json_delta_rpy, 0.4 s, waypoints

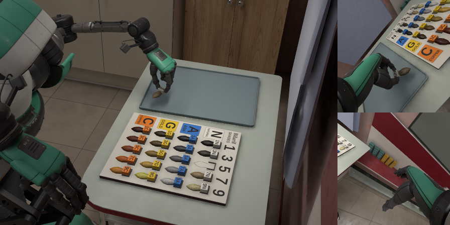R 419 -350 329, 0 0 -100, 100 0 0, 96, tips 15 -12 123, 21 106 124, 4 106 125, -13 107 122, -28 104 102. L 421 395 62, 1 0 -100, -95 32 -1, 8, tips 15 -31 124, 17 -64 125, 7 -43 67, -10 -40 59, -21 -40 54. Base. Camera 752 -830 950, -19 76 -62, 97 26 2

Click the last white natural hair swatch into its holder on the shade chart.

{"right": {"position": {"x": 0.4, "y": 0.0, "z": 0.0}}, "left": {"position": {"x": 76.8, "y": -93.3, "z": 0.0}, "rotation": {"roll": 0.6, "pitch": 2.6, "yaw": -24.4}, "grip": 0.00, "thumb": {"thumb_x": 2.3, "thumb_y": -20.3, "thumb_z": -7.7}, "index": {"index_x": 1.7, "index_y": 19.8, "index_z": -7.7}, "middle": {"middle_x": 0.0, "middle_y": -0.5, "middle_z": -3.5}, "ring": {"ring_x": -1.0, "ring_y": -1.8, "ring_z": -2.5}, "little": {"little_x": 0.1, "little_y": -0.8, "little_z": -1.8}}, "base": {"forward": 0.5, "left": -0.3, "turn_left": 0.0}}
